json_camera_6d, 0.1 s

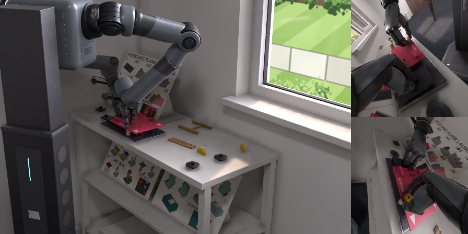R -209 27 2209, 1 94 34, 10 -34 94, 27, tips 17 25 123, 25 68 125, 6 67 124, -13 42 59. L -263 -14 2376, 0 94 34, -64 -26 73, 8, tips 16 -33 123, 24 -57 125, 6 -58 125, -14 -43 56. Base. Camera 849, 0 -94 -34
{"right": {"position": [-0.209, 0.027, 2.209], "rotation": [-0.995, -0.026, 0.100, 0.103, -0.339, 0.935], "gripper": 0.027, "thumb": [0.017, 0.025, 0.123], "index": [0.025, 0.068, 0.125], "middle": [0.006, 0.067, 0.124], "ring": [-0.013, 0.042, 0.059]}, "left": {"position": [-0.263, -0.014, 2.376], "rotation": [-0.772, 0.214, -0.599, -0.636, -0.263, 0.725], "gripper": 0.008, "thumb": [0.016, -0.033, 0.123], "index": [0.024, -0.057, 0.125], "middle": [0.006, -0.058, 0.125], "ring": [-0.014, -0.043, 0.056]}, "base": [0.000, 0.000, 0.000]}

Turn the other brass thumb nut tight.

{"right": {"position": [-0.208, 0.027, 2.210], "rotation": [-0.936, 0.117, -0.333, -0.353, -0.319, 0.880], "gripper": 0.025, "thumb": [0.017, 0.027, 0.124], "index": [0.025, 0.065, 0.125], "middle": [0.006, 0.066, 0.125], "ring": [-0.013, 0.040, 0.066]}, "left": {"position": [-0.263, -0.010, 2.379], "rotation": [-0.772, 0.215, -0.598, -0.635, -0.264, 0.726], "gripper": 0.000, "thumb": [0.018, -0.051, 0.117], "index": [0.024, -0.047, 0.121], "middle": [0.006, -0.050, 0.122], "ring": [-0.013, -0.043, 0.056]}, "base": [0.000, 0.000, 0.000]}
